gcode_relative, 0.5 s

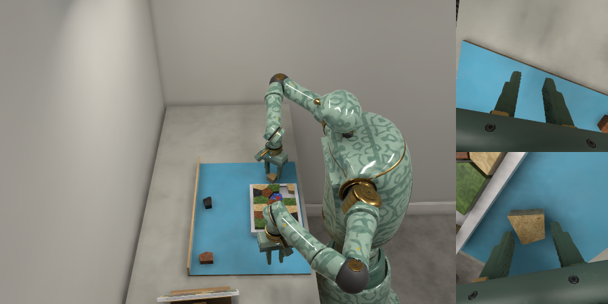R 355 -188 39, 0 0 -100, 80 -61 0, 48. L 380 323 104, 0 0 -100, 99 16 0, 29. Base. Camera 469 1355 1379, 4 -78 -62, -100 -2 -4

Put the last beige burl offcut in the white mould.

T1 G91 G1 X-0.3 Y0.4 Z0.9 A0.0 B0.0 C0.0 S32.9
